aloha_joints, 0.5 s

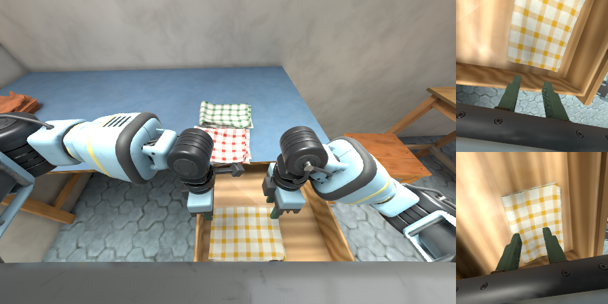R joints 80 33 -57 128 -102 113 173, 348 -124 826, -17 6 -98, -98 -3 17, 36. L joints 113 26 -93 123 90 -84 9, 344 52 828, -15 -6 -99, -99 -4 16, 36. Torso joints 357. Base. Head 0 52. Camera 207 0 1251, 62 0 -78, 0 -100 0
[1.975, 0.460, -1.619, 2.141, 1.563, -1.468, 0.149, 0.32, 1.397, 0.568, -0.993, 2.228, -1.782, 1.980, 3.016, 0.32, 0.357, 0.000, 0.000, 0.000, -0.001, 0.902]

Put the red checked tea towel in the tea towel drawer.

[2.060, 0.499, -1.553, 1.891, 1.643, -1.534, -0.159, 0.35, 1.787, 0.533, -1.224, 1.921, -1.638, 1.781, 2.918, 0.35, 0.356, 0.000, 0.000, 0.000, -0.003, 0.900]
